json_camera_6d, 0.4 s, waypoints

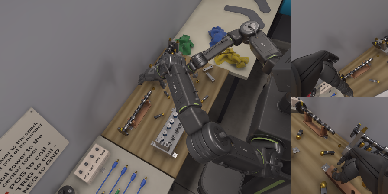R 207 -77 1297, 2 74 67, -95 -18 23, 15, tips 12 20 104, 13 58 106, 5 37 62, -9 33 55, -18 33 50. L 33 -59 919, 10 55 83, 88 33 -33, 81, tips 13 10 103, 18 -89 104, 3 -90 105, -11 -90 102, -24 -88 86. Base. Camera 1108, -10 -55 -83
{"right": {"position": [0.207, -0.077, 1.297], "rotation": [-0.297, 0.648, -0.702, -0.955, -0.184, 0.234], "gripper": 0.015, "thumb": [0.012, 0.020, 0.104], "index": [0.013, 0.058, 0.106], "middle": [0.005, 0.037, 0.062], "ring": [-0.009, 0.033, 0.055], "little": [-0.018, 0.033, 0.050]}, "left": {"position": [0.033, -0.059, 0.919], "rotation": [0.457, -0.766, 0.451, 0.884, 0.333, -0.329], "gripper": 0.081, "thumb": [0.013, 0.010, 0.103], "index": [0.018, -0.089, 0.104], "middle": [0.003, -0.090, 0.105], "ring": [-0.011, -0.090, 0.102], "little": [-0.024, -0.088, 0.086]}, "base": [0.000, 0.000, 0.000]}

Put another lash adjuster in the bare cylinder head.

{"right": {"position": [0.208, -0.068, 1.308], "rotation": [-0.298, 0.644, -0.705, -0.954, -0.179, 0.240], "gripper": 0.014, "thumb": [0.012, 0.020, 0.104], "index": [0.013, 0.058, 0.105], "middle": [0.005, 0.037, 0.062], "ring": [-0.009, 0.033, 0.056], "little": [-0.017, 0.033, 0.049]}, "left": {"position": [0.033, -0.059, 0.919], "rotation": [0.457, -0.767, 0.451, 0.884, 0.333, -0.329], "gripper": 0.081, "thumb": [0.013, 0.010, 0.103], "index": [0.018, -0.089, 0.104], "middle": [0.003, -0.090, 0.105], "ring": [-0.011, -0.090, 0.102], "little": [-0.024, -0.088, 0.086]}, "base": [0.000, 0.000, 0.000]}
